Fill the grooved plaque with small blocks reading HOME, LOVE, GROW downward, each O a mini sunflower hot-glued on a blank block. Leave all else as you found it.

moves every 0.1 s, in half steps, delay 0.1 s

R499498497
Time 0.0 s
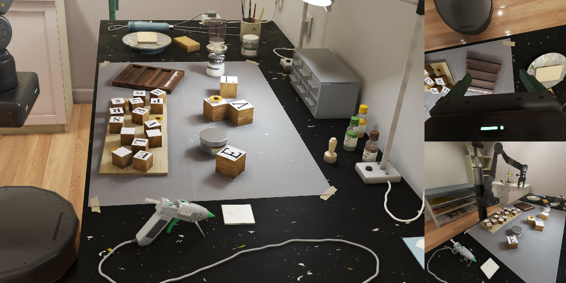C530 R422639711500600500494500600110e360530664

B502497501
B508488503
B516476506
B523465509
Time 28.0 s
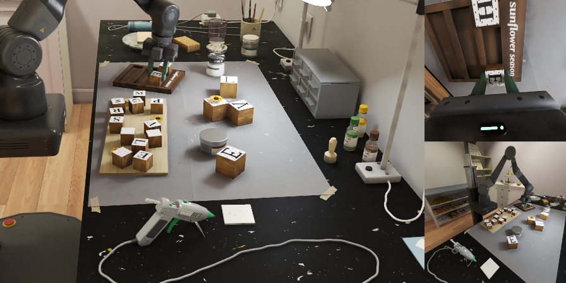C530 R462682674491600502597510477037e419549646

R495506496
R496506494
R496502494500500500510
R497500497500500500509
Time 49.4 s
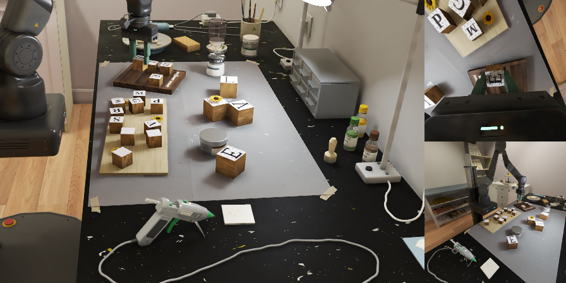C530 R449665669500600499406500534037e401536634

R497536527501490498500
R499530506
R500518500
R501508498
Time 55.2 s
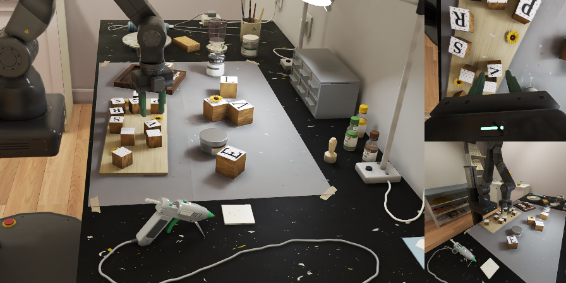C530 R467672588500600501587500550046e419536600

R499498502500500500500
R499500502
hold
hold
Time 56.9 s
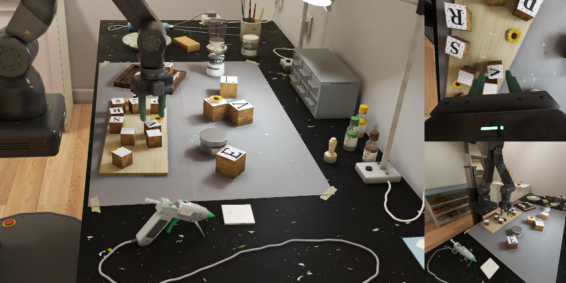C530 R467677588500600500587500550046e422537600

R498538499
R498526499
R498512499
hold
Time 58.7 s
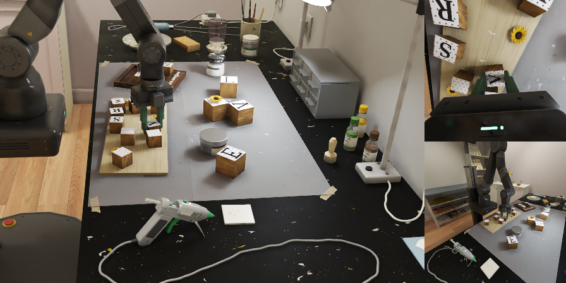C530 R467683588500600500587500549037e429541601

R497438503500498500500
R496430509500492500500
R494434524502482501500
R489456559502460501500
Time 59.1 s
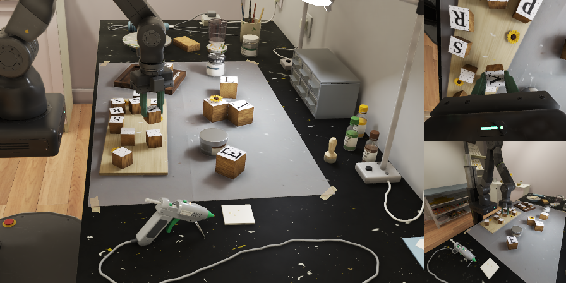C530 R467671589500600500586500552037e417535601

R485480594500436500500
R480496618500420500500
R478500628500412500500
R477500632502410501500
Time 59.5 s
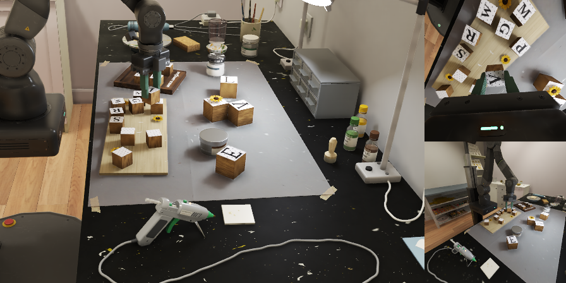C530 R464665607500600500556500583037e409532607

R477500632502410501500
R478500633502408501500
R478500633502408501500
R478500633502408501500
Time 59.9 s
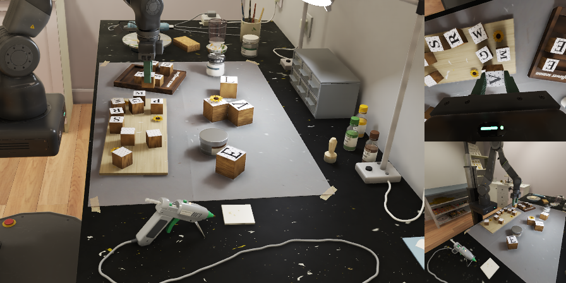C530 R459665635500600499491501600037e405533619

R479500631502408501500
R479500631502410501500
R479500631502410501500
R481502621502418501500
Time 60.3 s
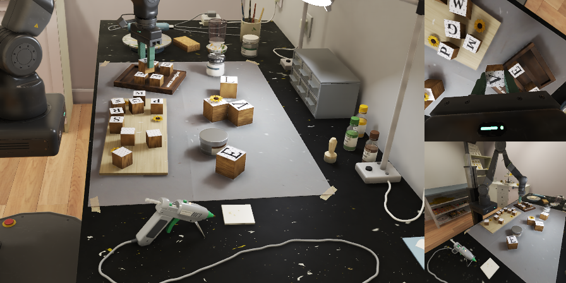C530 R455665664500600499429501571037e404536632

R484506600502430501500
R490522563503454499500
R495534531503478499500
R498532510502492501500
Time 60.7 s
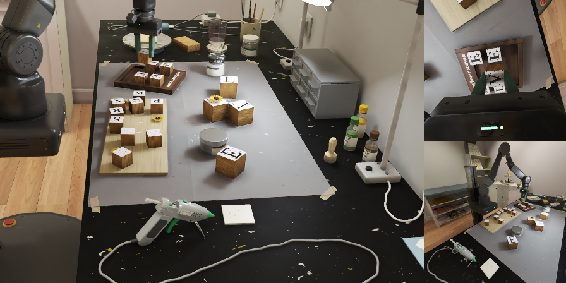C530 R451667686500600500404500527037e403541644

R499522502
hold
R501502498
hold
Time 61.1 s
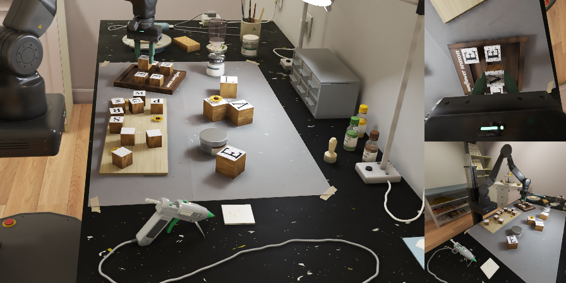C530 R451672687500600500403500524037e405544647

hold
R499498497
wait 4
R499498497
hold
hold
R499498497
hold
hold
R499510497
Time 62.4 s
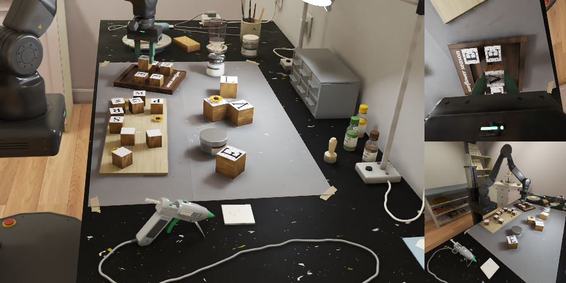C530 R451672687500600500403500524037e405544647

R500522496500498500500
R500530496502498510500
R500532496504500519500
R502528496504500519500
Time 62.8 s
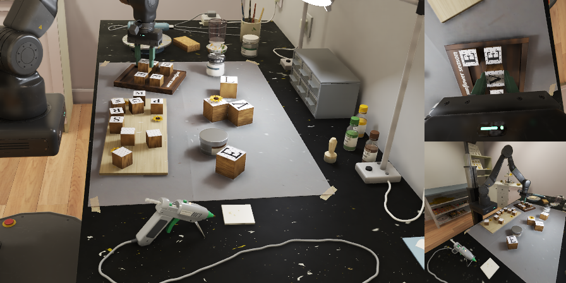C530 R451677686497600501403497523037e408546649

R500520496503500512500
R502508495502500505500
R504504495500500500500
R500504496496500485500
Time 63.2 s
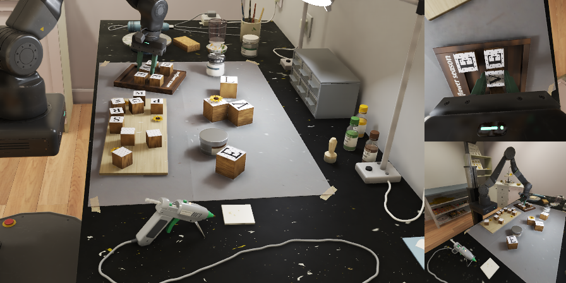C530 R452681686487599503404487523037e413549651

R495508496494500473500
R493508497496500479500
R495506498
R497504497
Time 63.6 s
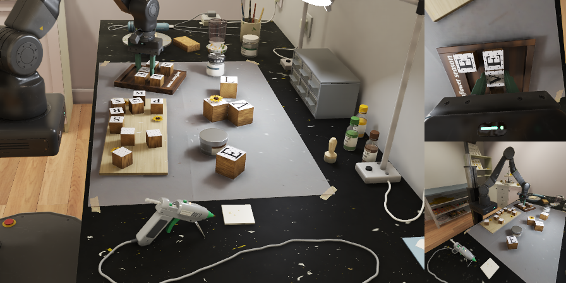C530 R451683686500600500403500523037e409549653

R497502497499500502510
R497500497500500500509
R497500497
hold
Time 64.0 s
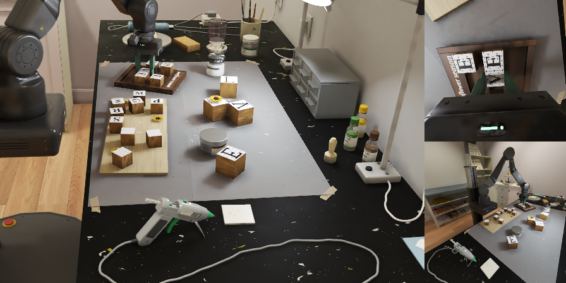C530 R451684686501600500403501523037e409549653

R497500497499502502500
hold
hold
hold
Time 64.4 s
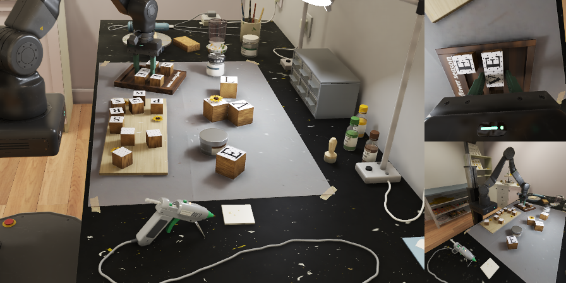C530 R451684685500600500403500524046e410549653

R499472497
R499448497
R500436491500498500500
R498442479500494500500
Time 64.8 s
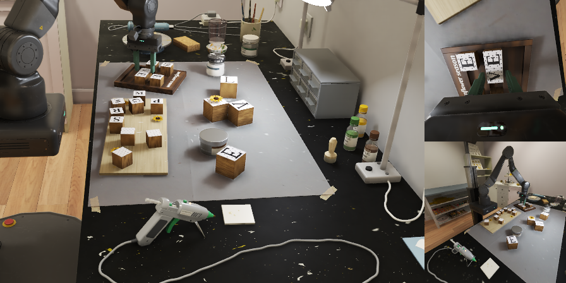C530 R451678685500600500403500524046e407546650

R500460452500484500500
R499482423500476500500
R498494401500470500500
R499498388500466500500
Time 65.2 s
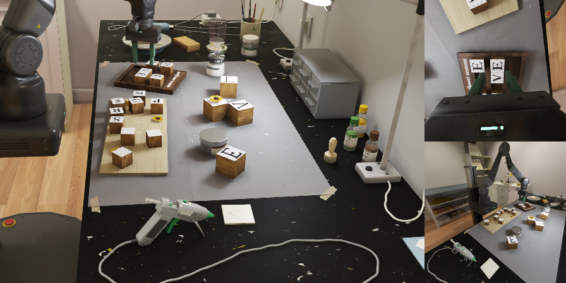C530 R451670676500600500401500513046e404540640

R500500382500464500500
R498500381500464500500
R498498381500464500500
R500500382498464499500
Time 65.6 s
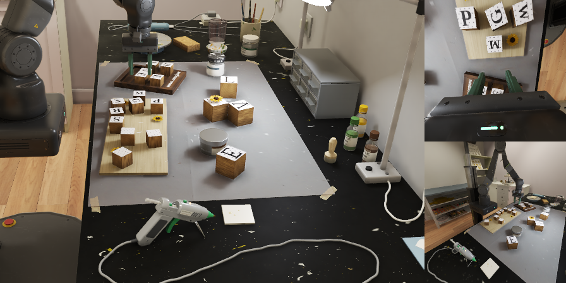C530 R451670651500600501401500486046e404535628

R499508394498466499500
R498516411498472499500
R499512443498482499500
R500506471498492499500
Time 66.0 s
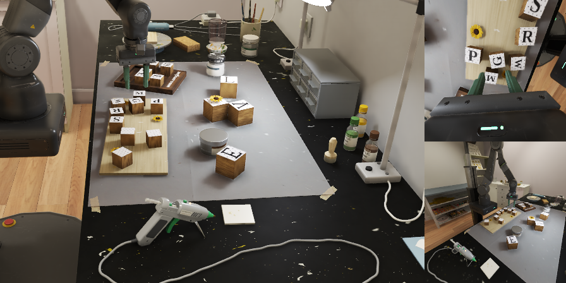C530 R451672628500600500407500463046e406533618

R500502489500496500500
hold
hold
hold
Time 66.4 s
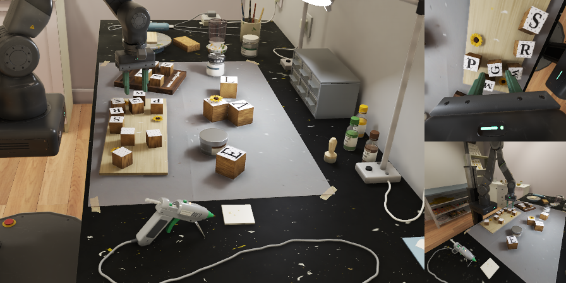C530 R451673624500600501409500458046e407533617

hold
hold
R501502494
R502506490
R501512492
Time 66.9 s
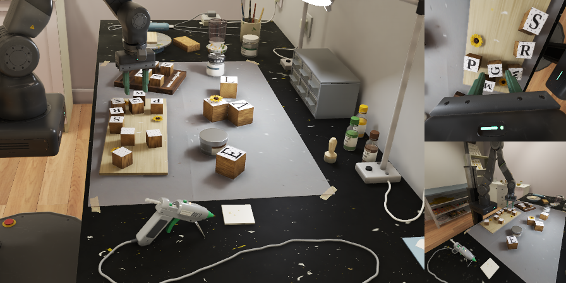C530 R451673623500600500409500459046e407533617

R499520497
R500534500
R500544500
R500540500
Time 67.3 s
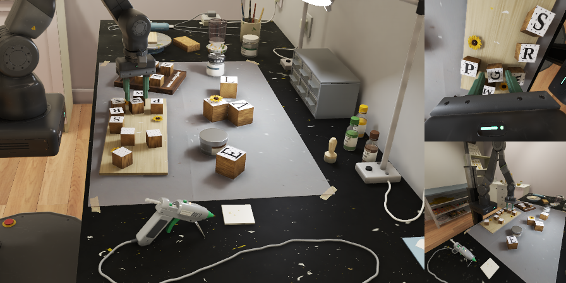C530 R451679623500600500409500459046e412535619

R498526499
R498512499
hold
hold
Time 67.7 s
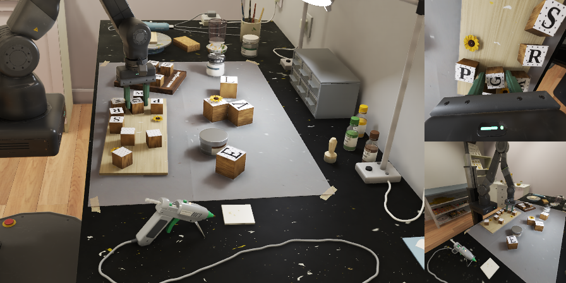C530 R451684623500600500409500459046e418539623

R498498499500500500485
hold
hold
hold
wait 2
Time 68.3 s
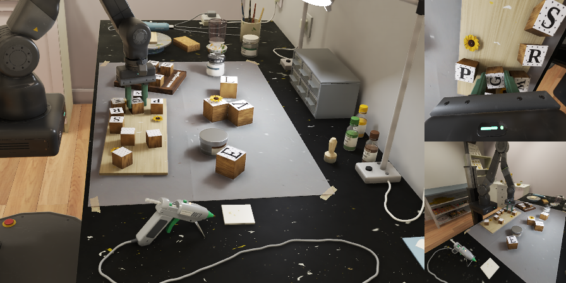C530 R451684623500600500409500459037e418539623

hold
R499500497500500500490
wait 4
R500486500
R500470500
R498452499
R497440501
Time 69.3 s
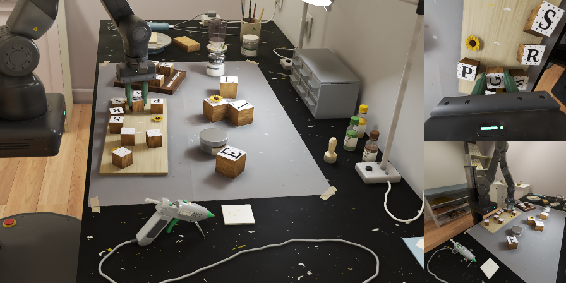C530 R451681623500600500409500459037e415537621

R498432510500504500500
R497434523500506500500
R491456555500512500500
R489480589500520500500
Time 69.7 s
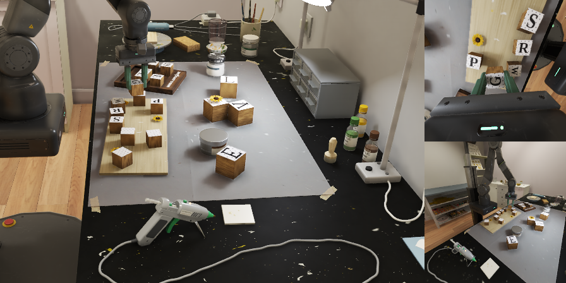C530 R451667625500600500408500461037e402531615

R487496614500526500500
R486500625500528500500
R484500631502530501500
R484500631502530501500
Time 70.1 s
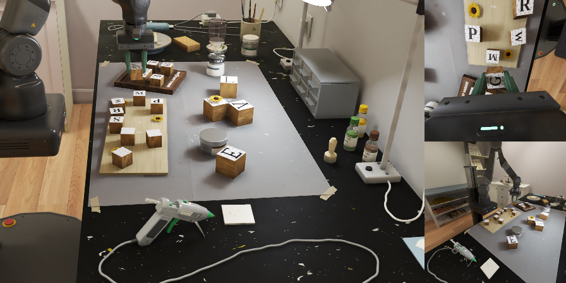C530 R448665648500600499402500478037e399532624

R485500629502530501500
R485500629502530501500
R485500629503530499500
R483502626503530499500
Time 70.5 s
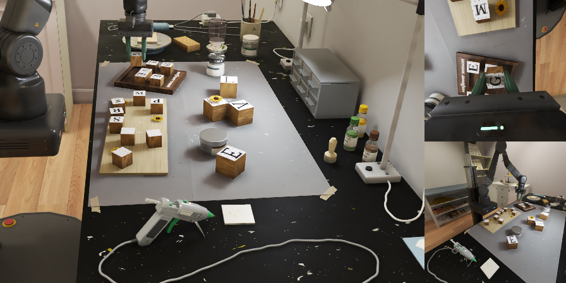C530 R445665677500600499400500500037e399536637

R486504616502526501500
R488508597502522501500
R493522560502514501500
R497534527502508501500
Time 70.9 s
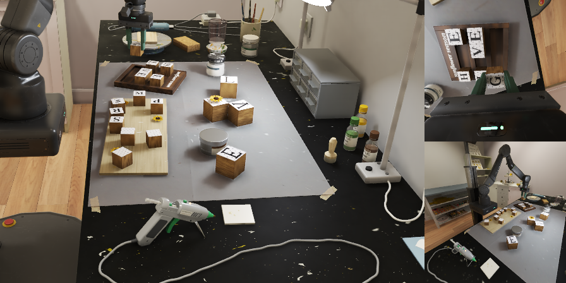C530 R442666702500600500402500520037e398543651

R500530509
R499520502
R499510497
hold
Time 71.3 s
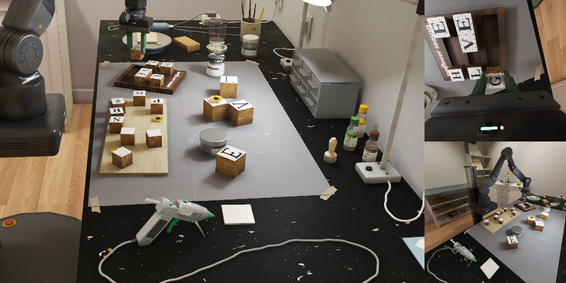C530 R442672706500600500403500524037e400547656

hold
hold
hold
R501510498
R501522498
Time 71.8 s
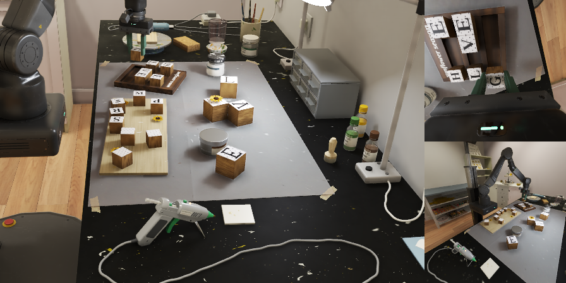C530 R442673706500600500403500524037e400547656

R501530498502500510500
R501532498504500519500
R503528499504500519500
R503518499503500512500
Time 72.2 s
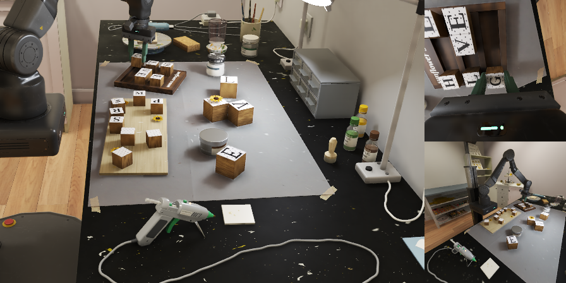C530 R442679706491600502403491523037e404551659

R503508497
R504504495
R501506498498500486500
R497508501492500473500
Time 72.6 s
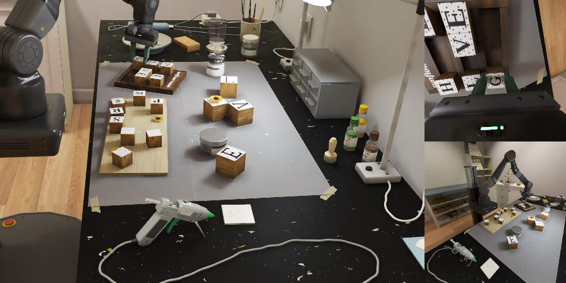C530 R443682706488599503404488523037e408553660

R496508505494500478500
R496506505
R497504501
R497502501502498501510
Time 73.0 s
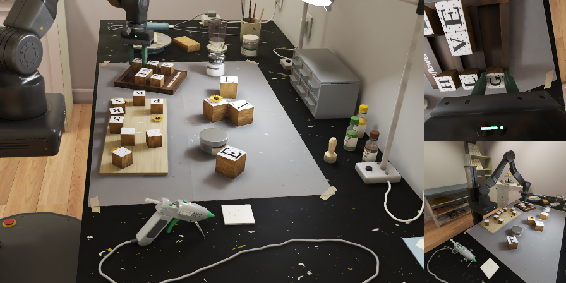C530 R443684707501600499403501524037e403553663

R500500500502500501509
hold
hold
hold
